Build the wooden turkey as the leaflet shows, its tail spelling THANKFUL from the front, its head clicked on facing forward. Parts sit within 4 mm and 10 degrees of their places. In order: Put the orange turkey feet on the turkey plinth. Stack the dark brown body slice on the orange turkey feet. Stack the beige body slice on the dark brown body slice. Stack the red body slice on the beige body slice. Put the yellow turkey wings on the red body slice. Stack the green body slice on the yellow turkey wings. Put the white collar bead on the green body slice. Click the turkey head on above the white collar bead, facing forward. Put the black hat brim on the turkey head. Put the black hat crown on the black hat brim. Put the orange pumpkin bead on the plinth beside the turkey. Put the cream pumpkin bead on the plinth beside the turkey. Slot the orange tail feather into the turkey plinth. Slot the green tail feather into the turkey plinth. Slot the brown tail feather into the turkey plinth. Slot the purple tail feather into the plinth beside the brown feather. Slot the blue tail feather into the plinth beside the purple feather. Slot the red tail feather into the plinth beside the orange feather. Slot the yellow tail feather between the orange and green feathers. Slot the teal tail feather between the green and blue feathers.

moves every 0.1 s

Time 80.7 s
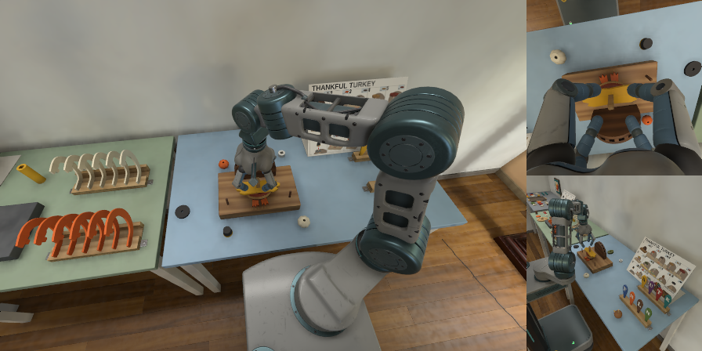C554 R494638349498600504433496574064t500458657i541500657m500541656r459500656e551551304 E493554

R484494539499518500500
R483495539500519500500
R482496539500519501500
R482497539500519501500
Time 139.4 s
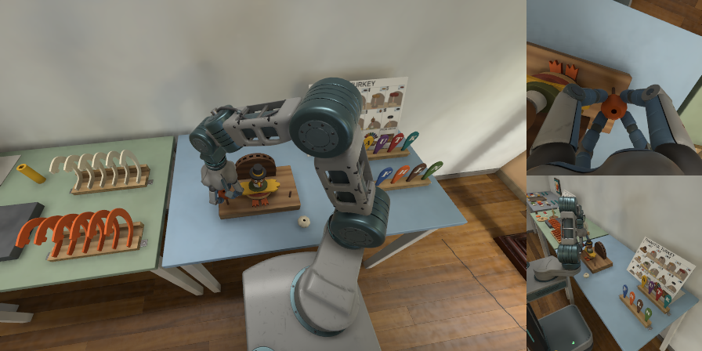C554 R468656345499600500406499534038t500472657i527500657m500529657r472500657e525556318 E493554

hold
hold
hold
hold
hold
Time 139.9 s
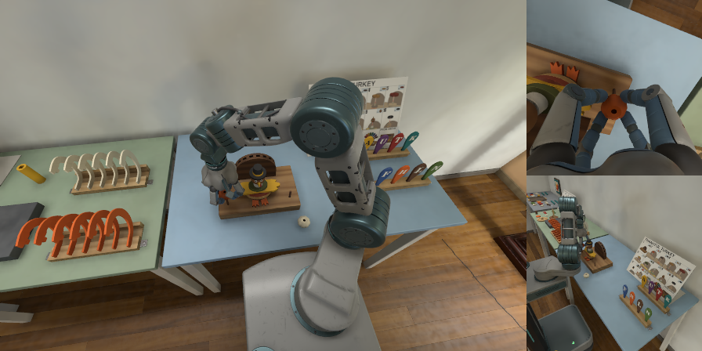C554 R468656345500600500406500534038t500472657i527500657m500529657r472500657e526556318 E493554

hold
R500502499
R500504498
R501507498
R501509499501501500500
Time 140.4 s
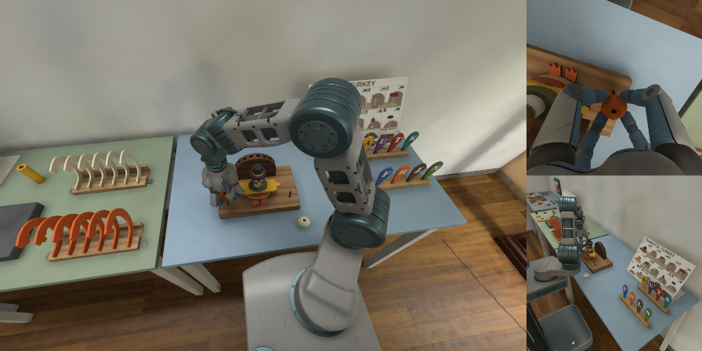C554 R468657345500600500406500534038t500472657i527500657m500529657r472500657e525556318 E493554

R501513499
R501516499
R500520500
R500522500
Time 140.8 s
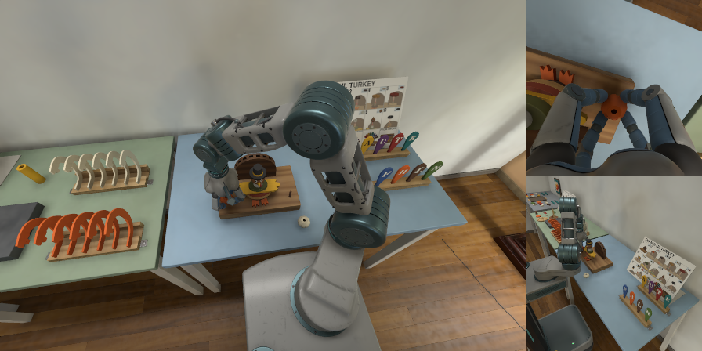C554 R469665345500600500406500535038t500472657i526500657m500529657r472500657e522558319 E493554

R500517500
R500510500t500507497i489500495m499489496r512500495
Rt500502499i496500499m500496499r504500499
Rt500499500i501500500m500501500r499500500
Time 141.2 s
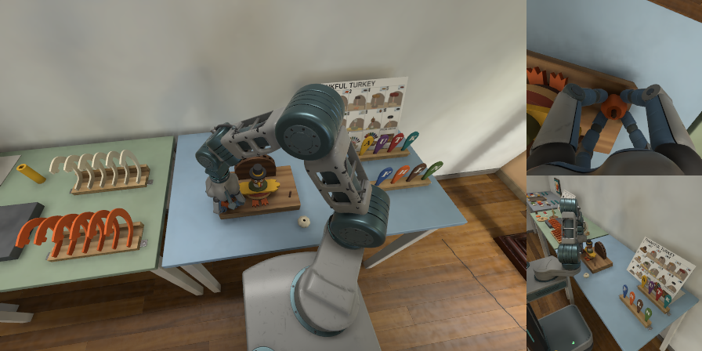C554 R469670345500600500406500535039t500471657i527500657m500529657r472500657e520560320 E493554

Rt500497500i503500500m500503500r497500500
Rt500495500i505500500m500505500r495500500
Rt500491500i510500500m500508500r491500500
Rt500494500i508500500m500506500r493500500
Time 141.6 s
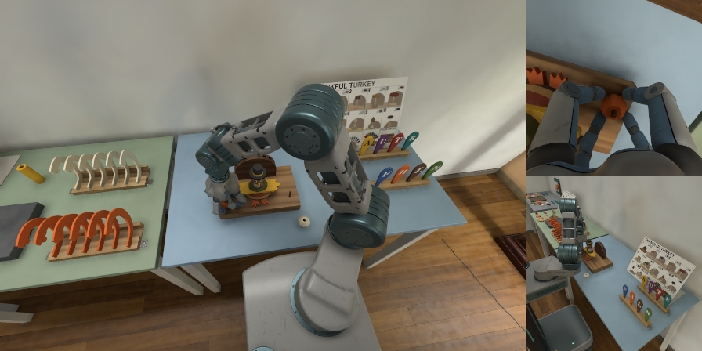C554 R469670345500600500406500535053t500464657i534500658m500535657r465500658e520560320 E493554

Rr496500500
hold
hold
R500497500
R500492499
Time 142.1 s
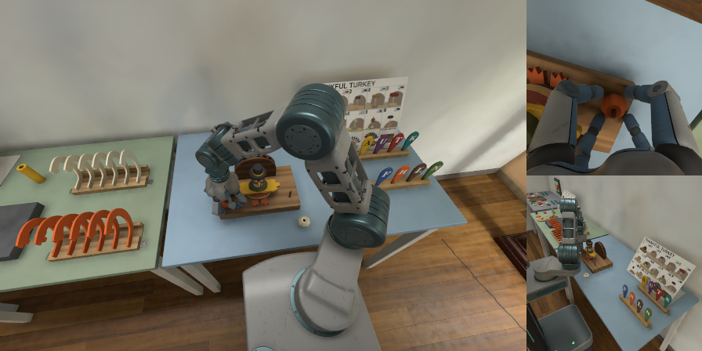C554 R469669344500600500406499535056t500463657i538500658m500537657r462500658e520560320 E493554

R501483498
R502476495500499500500
R505473486
R509473475500498499500t500499501i501500500m500501500r499500500
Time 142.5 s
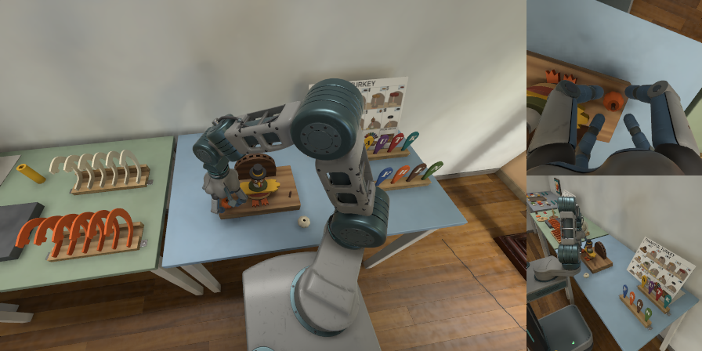C554 R470659340499600501406499534056t500463657i538500658m500538657r462500658e526556317 E493554

R518477467500497499500
R526482464499497500500t500499500
R535485467499497500500
R541488472499497499500
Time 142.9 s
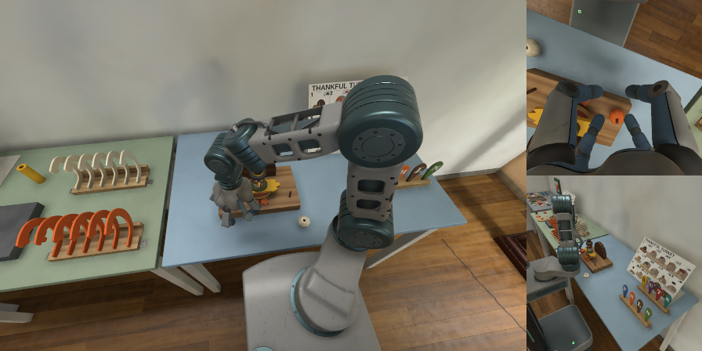C554 R482651326499600501405499530058t500461657i538500658m500538657r462500658e540550308 E493554

R546493483499497499500
R548498495499497499500
R549505507499497499500
R547511515499497499500
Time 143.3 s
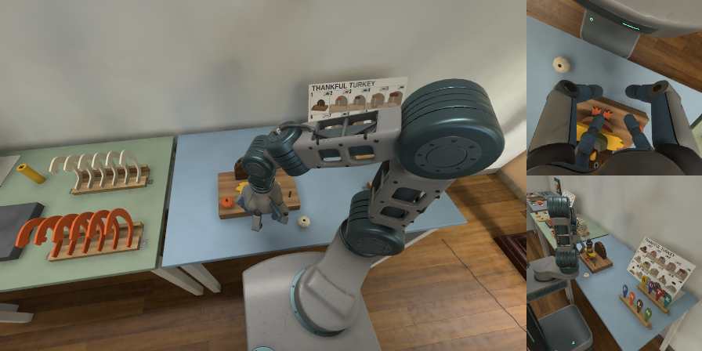C554 R502651325500600500403500525058t500461657i538500658m500538657r462500658e557547301 E493554

R546517518500497499500
R546521516500497499500
R546523512500498500500e509502488
R545524508500498500500e507504486
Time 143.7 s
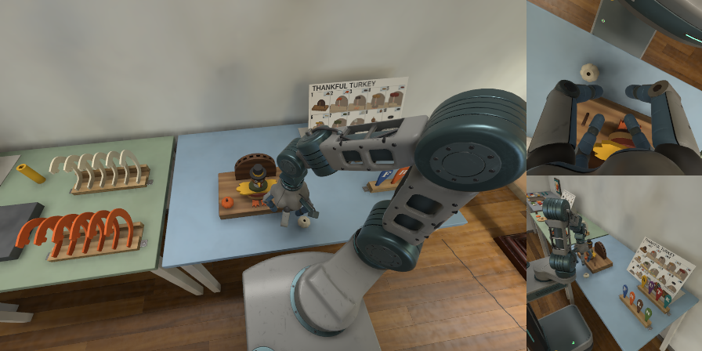C554 R522661331500600499402500522058t500461657i538500658m500538657r462500658e563547297 E493554

R545523502500497500500e506505488
R540521501e506505490
R530516500501498499500e505504493
R520510499e503502496
